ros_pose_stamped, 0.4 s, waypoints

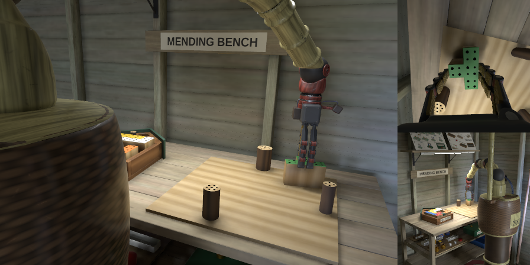R 736 -371 932, -1 -1 -100, -97 -25 1, 78. Base. Camera -204 -421 1240, 88 39 -26, 41 -91 3
pose: {position: {x: 0.7362, y: -0.3707, z: 0.9319}, orientation: {x: 0.791, y: -0.612, z: -0.001, w: 0.005}}
gripper: {position: 0.0780}
base: {forward: 0.0000, left: 0.0000, turn_left: 0.000}

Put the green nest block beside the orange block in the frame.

pose: {position: {x: 0.7345, y: -0.3647, z: 1.0301}, orientation: {x: 0.779, y: -0.627, z: 0.001, w: 0.004}}
gripper: {position: 0.0690}
base: {forward: -0.0001, left: 0.0000, turn_left: 0.000}
